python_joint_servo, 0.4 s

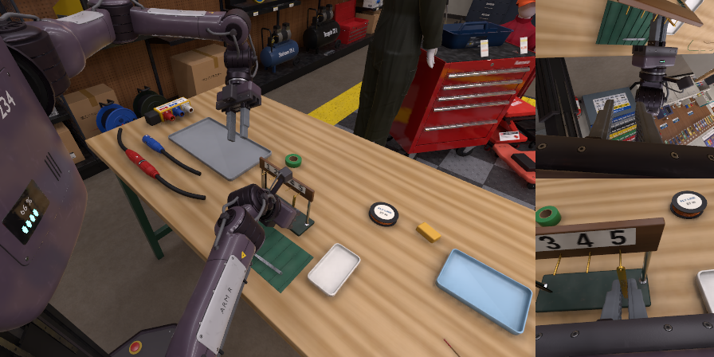R joints 34 4 -70 81 -4 -53 -131, 522 187 918, 61 39 -69, 54 -84 0, 7. L joints 89 78 -93 92 -83 53 -29, 404 302 1101, -17 -78 -60, 75 -49 43, 28. Torso joints 826. Camera 356 -288 1484, 15 73 -67, 98 -21 0
right.servo_j([0.596, 0.063, -1.227, 1.414, -0.072, -0.931, -2.289])
right.gripper.move(0.007)
left.servo_j([1.553, 1.360, -1.623, 1.610, -1.455, 0.922, -0.514])
left.gripper.move(0.028)
torso.move(0.826)

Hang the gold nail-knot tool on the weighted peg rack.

right.servo_j([0.610, 0.035, -1.218, 1.367, -0.084, -0.914, -2.288])
right.gripper.move(0.005)
